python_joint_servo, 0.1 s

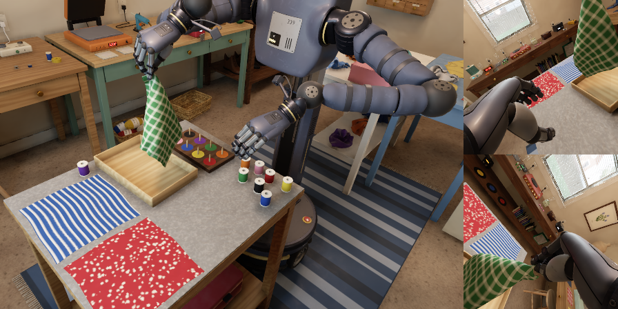R joints 80 12 -61 90 27 -103 41, 638 -53 1167, 20 -32 -93, 98 12 17, 0, tips 14 45 124, 26 50 126, 3 45 125, -12 47 122, -28 49 109. L joints 55 70 -70 127 34 -44 68, 509 203 1002, 21 -28 -94, -96 14 -26, 63, tips 15 -8 124, 21 -85 126, 4 -85 125, -13 -85 122, -28 -88 109. Torso joints 744. Base. Camera 1101 669 1525, -61 -53 -59, -69 72 7
right.servo_j([1.393, 0.213, -1.067, 1.563, 0.463, -1.803, 0.715])
right.gripper.move(0.000)
right.move_thumb(0.014, 0.045, 0.124)
right.move_index(0.026, 0.050, 0.126)
right.move_middle(0.003, 0.045, 0.125)
right.move_ring(-0.012, 0.047, 0.122)
right.move_little(-0.028, 0.049, 0.109)
left.servo_j([0.953, 1.230, -1.221, 2.219, 0.594, -0.770, 1.192])
left.gripper.move(0.063)
left.move_thumb(0.015, -0.008, 0.124)
left.move_index(0.021, -0.085, 0.126)
left.move_middle(0.004, -0.085, 0.125)
left.move_ring(-0.013, -0.085, 0.122)
left.move_little(-0.028, -0.088, 0.109)
torso.move(0.744)
base.move(0.000, 0.000, 0.000)

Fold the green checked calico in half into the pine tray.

right.move_thumb(0.018, 0.066, 0.114)
right.move_index(0.020, 0.036, 0.119)
right.move_middle(0.005, 0.040, 0.122)
right.move_little(-0.028, 0.048, 0.109)
left.move_index(0.021, -0.086, 0.126)
left.move_middle(0.004, -0.086, 0.126)
left.move_ring(-0.013, -0.086, 0.122)
left.move_little(-0.027, -0.087, 0.109)
